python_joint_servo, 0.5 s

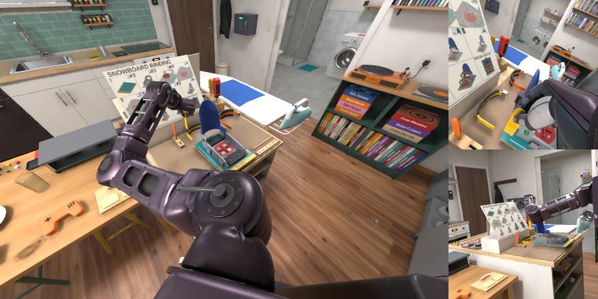R joints 71 10 71 91 -77 -70 39, 359 -616 232, 25 -21 -94, -61 -79 2, 0, tips 13 32 105, 20 46 105, 5 44 106, -8 35 48, -18 35 43. Torso joints 750. Base. Head -78 46. Camera 68 -82 612, 14 -68 -72, -98 -20 0
arm.servo_j([1.232, 0.181, 1.245, 1.589, -1.343, -1.221, 0.686])
arm.gripper.move(0.000)
arm.move_thumb(0.013, 0.032, 0.105)
arm.move_index(0.020, 0.046, 0.105)
arm.move_middle(0.005, 0.044, 0.106)
arm.move_ring(-0.008, 0.035, 0.048)
arm.move_little(-0.018, 0.035, 0.043)
torso.move(0.750)
base.move(0.000, 0.000, 0.000)
head.move(-1.365, 0.804)

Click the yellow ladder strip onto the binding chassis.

arm.servo_j([1.412, 0.247, 1.327, 1.886, -1.293, -1.180, 0.197])
arm.move_thumb(0.013, 0.044, 0.101)
arm.move_index(0.019, 0.042, 0.104)
arm.move_middle(0.004, 0.037, 0.102)
arm.move_ring(-0.008, 0.036, 0.047)
arm.move_little(-0.018, 0.036, 0.043)
torso.move(0.751)
